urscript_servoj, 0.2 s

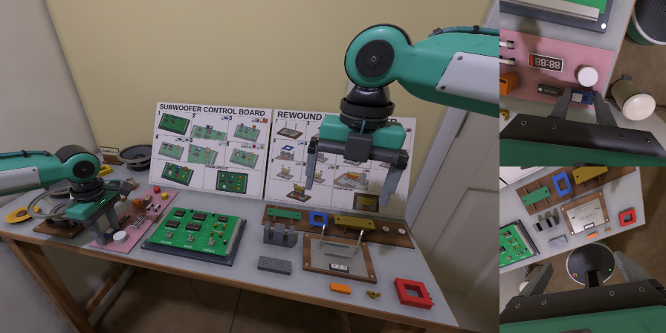R joints 116 17 -87 95 116 -98 80, 501 9 246, 0 0 -100, 0 -100 0, 110. L joints 27 105 -35 116 99 -77 -63, 400 553 25, 1 0 -100, -98 -18 -1, 41. Torso joints 462. Base. Camera 137 37 479, 80 33 -50, 38 -92 0
servoj([2.0317, 0.3018, -1.5237, 1.6549, 2.0282, -1.7095, 1.3969]) # right
rq_move(0) # right
servoj([0.4760, 1.8245, -0.6161, 2.0197, 1.7195, -1.3511, -1.0928]) # left
rq_move(160) # left
set_torso([0.462])
set_base([0.000, 0.000, 0.0000])

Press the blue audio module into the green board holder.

servoj([0.4758, 1.8236, -0.6089, 2.0208, 1.7193, -1.3609, -1.0953]) # left
rq_move(183) # left
set_base([0.000, 0.000, -0.0001])
